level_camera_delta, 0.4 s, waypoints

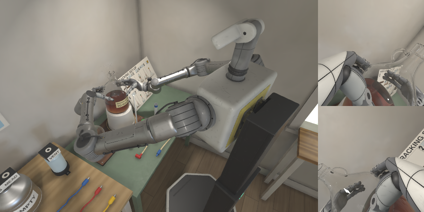R -252 785 1017, -84 1 -54, -54 -2 84, 104, tips 7 -24 127, 26 112 135, 7 113 135, -11 114 131. L -335 780 956, 70 41 59, 63 3 -77, 104, tips 7 23 128, 25 -114 134, 7 -112 135, -12 -113 131. Base. Camera 1107, 0 69 73, 100 0 0

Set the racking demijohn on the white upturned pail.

R492501489500499501500t505541511i499485504m502472500 L515502508500502499500t505462509i501535505m501510501r500500500 B500500500
